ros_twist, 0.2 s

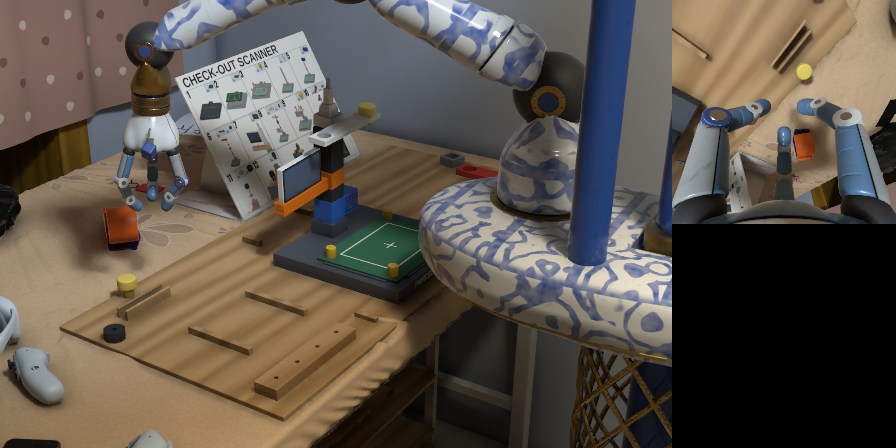R 632 231 171, 5 5 -100, 99 16 6, 35, tips 0 -26 147, 22 13 147, -22 13 147. Base. Camera -429 1369 829, 48 -77 -42, -85 -53 -1

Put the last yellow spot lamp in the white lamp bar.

twist: {linear: {x: 0.069, y: 0.131, z: -0.198}, angular: {x: 0.01, y: -0.01, z: 0.19}}
gripper: {position: 0.036}
thumb: {thumb_x: 0.000, thumb_y: 0.000, thumb_z: 0.000}
index: {index_x: 0.000, index_y: 0.000, index_z: 0.000}
middle: {middle_x: 0.000, middle_y: 0.000, middle_z: 0.000}
cmd_vel: {linear: {x: 0.000, y: 0.000}, angular: {z: 0.00}}
